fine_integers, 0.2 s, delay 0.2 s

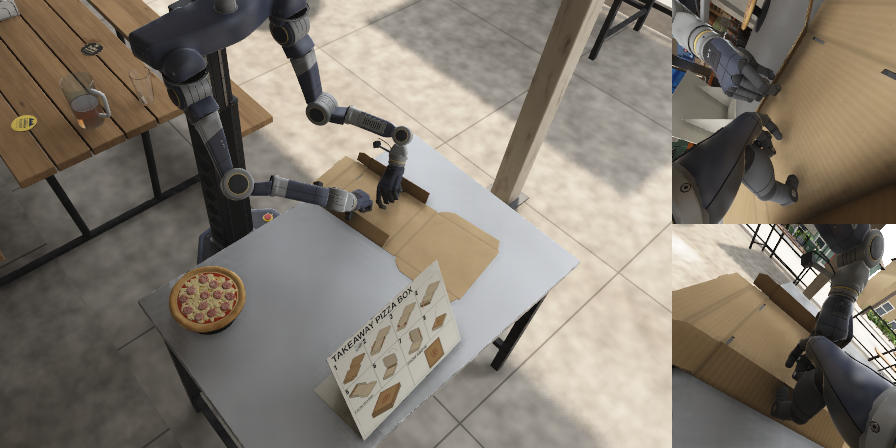R 503 64 869, 1 10 -99, 0 99 10, 18, tips 15 24 104, 17 72 108, 6 43 74, -10 40 66, -21 39 59. L 562 188 859, 36 0 -93, 0 100 0, 39, tips 14 -9 115, 15 -83 116, 6 -44 74, -10 -40 66, -21 -39 60. Base. Camera 1205 -976 2389, -37 49 -79, 77 64 4
50259,6410,86892,-13,31287,1646,1815,1546,2438,10353,1692,7157,10819,624,4349,7430,-989,4024,6587,-2125,3915,5938,56177,18810,85940,-43,27714,8,3934,1406,-901,11530,1523,-8318,11612,631,-4352,7411,-961,-3989,6596,-2124,-3905,5978,0,0,0

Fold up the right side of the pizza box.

50270,4833,88753,-178,31332,1504,1439,1665,2786,10695,1697,7144,10814,623,4361,7474,-1002,4050,6567,-2118,3950,5910,55902,18556,84641,34,27894,21,4102,1972,-1278,11535,1632,-9393,11798,631,-4354,7421,-966,-3970,6635,-2103,-3906,5991,5,-4,6
